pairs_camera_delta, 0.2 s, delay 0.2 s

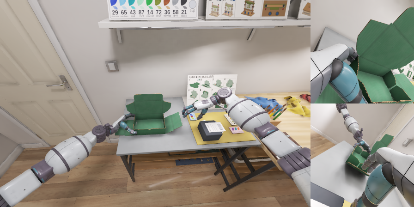R 266 94 820, -34 69 63, -94 -22 -27, 100, tips 22 -3 153, 30 118 154, 6 118 154. L -142 150 840, 94 23 26, 5 66 -75, 119, tips 21 20 147, 31 -139 146, 7 -140 149. Base. Camera 1523, 0 -74 -67

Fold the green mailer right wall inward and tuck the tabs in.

R: position x=+7 y=+25 z=+22 rotation rx=+0.0 ry=+2.0 rz=-2.2 grip=-9 thumb thumb_x=+0 thumb_y=+6 thumb_z=+0 index index_x=+0 index_y=-6 index_z=+0 middle middle_x=+0 middle_y=-7 middle_z=+0 | L: position x=+0 y=+0 z=+0 rotation rx=-0.2 ry=+0.1 rz=-0.1 thumb thumb_x=-1 thumb_y=-7 thumb_z=+2 index index_x=-1 index_y=+6 index_z=+2 middle middle_x=-1 middle_y=+6 middle_z=+1
